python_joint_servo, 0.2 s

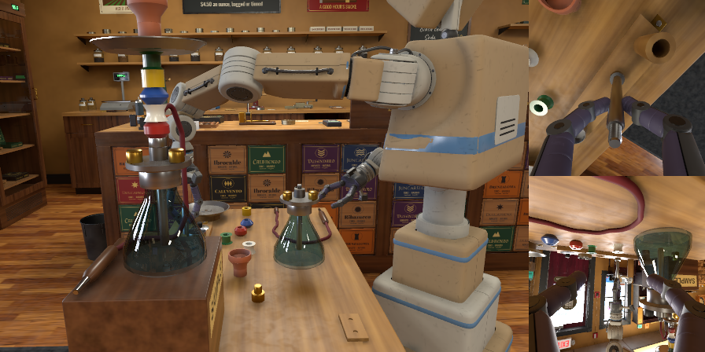R joints 22 25 -54 111 -31 -25 -54, 334 44 113, 31 83 -46, -94 35 0, 68, tips 0 -43 146, 0 42 147. L joints 100 37 -125 51 -69 24 11, 478 468 130, 0 0 -100, 8 100 0, 8, tips 0 12 145, 0 -13 146. Torso joints 437. Base. Camera -337 1012 462, 68 -70 -22, -72 -70 -1
right.servo_j([0.379, 0.444, -0.947, 1.937, -0.538, -0.444, -0.936])
right.gripper.move(0.068)
right.move_thumb(0.000, -0.043, 0.146)
right.move_index(0.000, 0.042, 0.147)
left.servo_j([1.741, 0.651, -2.186, 0.885, -1.205, 0.411, 0.198])
left.gripper.move(0.008)
left.move_thumb(0.000, 0.012, 0.145)
left.move_index(0.000, -0.013, 0.146)
torso.move(0.437)
base.move(0.000, 0.000, 0.000)

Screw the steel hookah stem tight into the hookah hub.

left.servo_j([1.744, 0.653, -2.185, 0.889, -1.207, 0.410, 0.199])
left.gripper.move(0.000)
left.move_thumb(0.000, -0.020, 0.124)
left.move_index(0.000, 0.034, 0.110)
